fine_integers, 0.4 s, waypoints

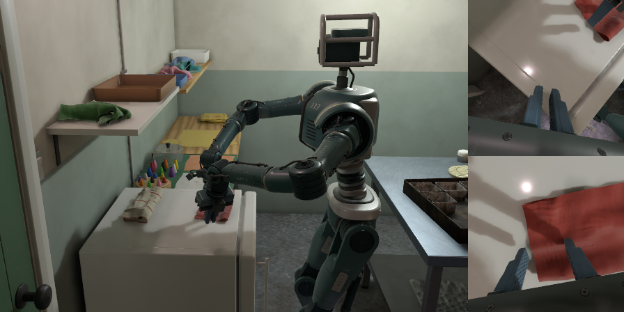R 480 29 30, 0 1 -100, -3 -100 -1, 53. L 459 256 112, 21 -35 -91, -86 -50 0, 11. Base. Camera 291 1581 773, 6 -95 -32, -100 -7 0
48012,2913,2989,-31346,455,35,5322,45877,25639,11250,25056,-14388,5324,1129,0,0,0

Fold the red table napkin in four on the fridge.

48103,3040,2732,-31347,454,34,5622,45877,25638,11244,25057,-14387,5322,1129,0,0,-2
